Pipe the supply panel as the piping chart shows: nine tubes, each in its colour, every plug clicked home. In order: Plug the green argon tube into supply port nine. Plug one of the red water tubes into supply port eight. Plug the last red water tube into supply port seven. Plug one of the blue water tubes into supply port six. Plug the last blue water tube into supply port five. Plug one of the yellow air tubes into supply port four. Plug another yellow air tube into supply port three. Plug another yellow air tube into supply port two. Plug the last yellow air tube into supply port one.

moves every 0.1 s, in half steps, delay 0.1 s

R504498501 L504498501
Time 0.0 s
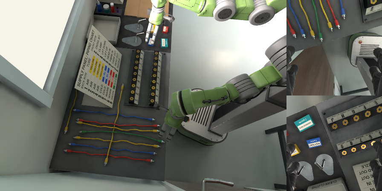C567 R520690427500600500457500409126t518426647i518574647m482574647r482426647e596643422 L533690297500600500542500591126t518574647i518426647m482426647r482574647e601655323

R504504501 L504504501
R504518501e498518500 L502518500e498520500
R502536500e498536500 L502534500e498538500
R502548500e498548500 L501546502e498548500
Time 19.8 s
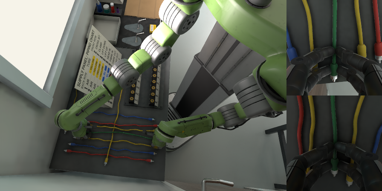C567 R426740296505600499500499400000t519494647i518508647m482511646r482489646e483662343 L523741285495600501525500597000t519508647i518493647m482489645r482511645e600683303

R503482503 L503480501
R503466503 L503468501
R503458503 L503462503
R503462503 L503462501
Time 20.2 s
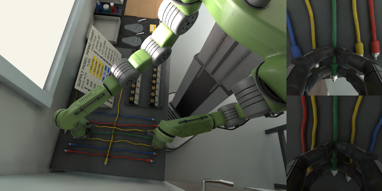C567 R426736296505600500499500400000t519494647i518508647m482511646r482489646e483661343 L523736285495600502525500597000t519508647i518493647m482489645r482511645e601682303

R503476501 L503476501
hold
hold
hold
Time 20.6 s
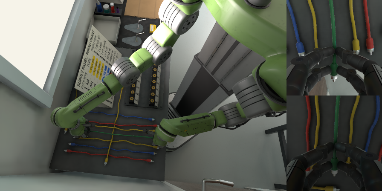C567 R426732296505600500499500400000t519494647i518508647m482511646r482489646e484659344 L523732285495600502525500597000t519508647i518493647m482489645r482511645e600680303

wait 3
R501500502
hold
R501500502 L501500502
hold
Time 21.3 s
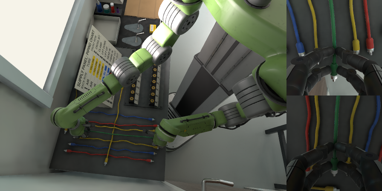C567 R426732296506600500499500400000t519494647i518508647m482511646r482489646e483659343 L523732285495600502525500597000t519508647i518493647m482489645r482511645e600680303

hold
hold
R504494501492508501500 L490498491499500504500
R506488498484518501500e516522522 L481498481501498510500e492502501
R506484498479526501500 L474494473503498514500
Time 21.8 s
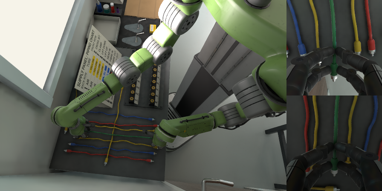C567 R427732296505600496495496400000t519494647i518508647m482511646r482489646e484660344 L521732284493600502525500597000t519508647i518493647m482489645r482511645e600680303

R505478496478528499500 L471492470504498518500
R504474494478530497500 L470490468503498520500
R501472491479532494500 L473490469503496520500
R501472489478532492500 L473488469503496520500
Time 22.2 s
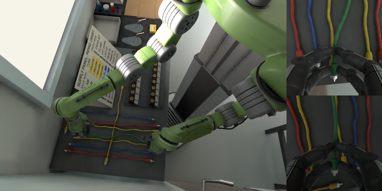C567 R427727295503598480475481405000t519494647i518508647m482511646r482489646e488663351 L515731277481598504524501597000t518508647i518493647m482489645r482511645e598681304

R499468490480532490500 L473486471503498520500
R499466490480532490500 L474484473501498523500
R499464490480530490500 L475484477499496523500
R501464491479530488500 L476484479499496523500
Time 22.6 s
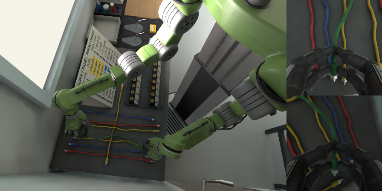C567 R427721292503594465452471417000t518494647i518508647m482511646r482489646e490663354 L509728271466594505521502598000t518508647i518493647m482489645r482511645e596683304

R499464492478530486500 L474480479501496523500
R499464492478528486500 L473478482502496525500
R499464492478528486500 L472478486500498525500
R497464491477528487500 L471476489500498525500
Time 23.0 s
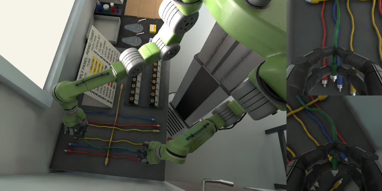C567 R426713289503587450433465435000t518494647i518508647m482511646r482489646e491663358 L502724267451587505518505598000t518508647i518493647m482489645r482511645e596684305

R499466492477528487500 L468472494500496525500
R499466492477528487500 L469472496502496525500
R499466492475526489500 L470472498502498525500
R503470491475526489500 L466470499503498527500
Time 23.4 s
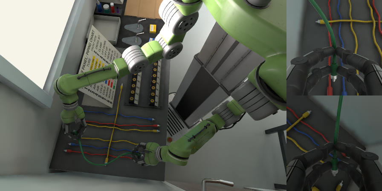C567 R425705287499577436418463456000t518494647i518508647m482511646r482489646e494663362 L495718265436577505515507599000t518507647i518493647m482489645r482511645e597686306

R509474489474528492500 L465470503503498527500
R513478489474528492500 L465472503503498527500
R518484490473526494500 L468476504503500528500
R521492495471526495500 L468478506505500528500
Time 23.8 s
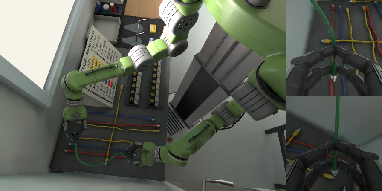C567 R427700284490565424409463480000t518494647i518508647m482511646r482489646e500667366 L487712265423563505513507599000t518507647i518493647m482489645r482511645e597687306

R523500501472526497500 L469484508504500526500t500465475
R527504504472526499500 L470490510504500526500
R532508506470526499500 L472494511507502527500
R535510511470526499500 L476496510506502525500
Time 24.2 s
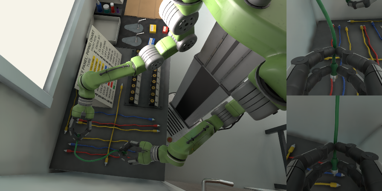C567 R431700284476549416407464506000t518494647i518508647m482511646r482489646e512673371 L480709267412547507512506599000t518507647i518493647m482489645r482511645e597690306

R539510514471526501500 L478498510506500525500
R542508518472526505500 L482500508506500523500
R546508518473526507500 L484502508506500523500
R547504520471526508500 L485502507508500523500
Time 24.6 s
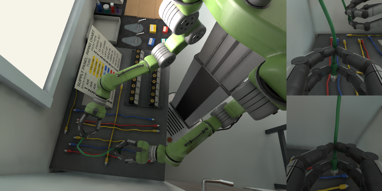C567 R438701287459531414411466531000t518494647i518508647m482511646r482489646e528679379 L475708269405531510511504599000t518507647i518494647m482489645r482511645e597692306

R549502521471526508500 L485502507507500521500
R553498525473528507500 L485500507506500519500
R556494528475528508500 L485500507508500518500
R560490533473528509500 L485500505508502518500
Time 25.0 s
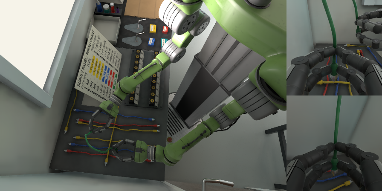C567 R448700292441513420421471554000t518495647i518509647m482511646r482489646e542683389 L471708270402516511511500599000t518507647i518494647m482489645r482511645e597695306

R563486538473528509500 L483500506508502516500
R563480538473528509500 L480500509510504516500
R562476534474526511500 L479500511509506514500
R554478524476520510500 L479498513506506511500
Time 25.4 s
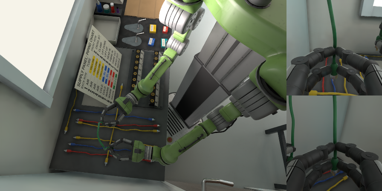C567 R460696300426496433435479573000t518495647i518509647m482511646r482489646e550687403 L467708272401503514513495599000t518507647i518494647m482489645r482511645e595697304

R544484517480516509500 L483498512505504509500
R526492508 L492498507
R511496501495504504500
hold
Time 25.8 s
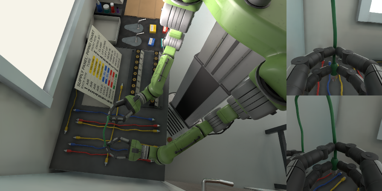C567 R467693304420485441443485581000t518495647i518509647m482511646r482489646e546688411 L464707273401498516516493598000t518507647i518494647m482489645r482511645e592699302

hold
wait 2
R500500500
R500502500
hold
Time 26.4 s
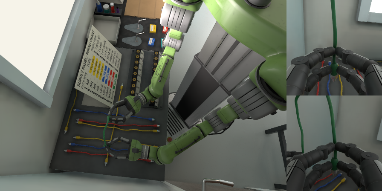C567 R467693304420484442443485581000t518495647i518509647m482511646r482489646e546689410 L464707273401498516516493598000t518508647i518494647m482489645r482511645e592699302

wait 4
B500500499
B497500494
B492500484
R503498501 B487500472
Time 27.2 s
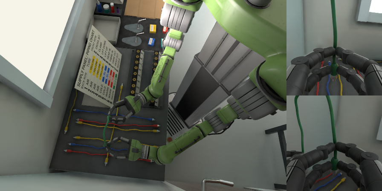C567 R467694304420484442444485581000t518495647i518509647m482511646r482489646e546689411 L464708274401498517517493598000t518508647i518494646m482489645r482511645e592699302

B482501460
B478501450
B474502441
B470502434
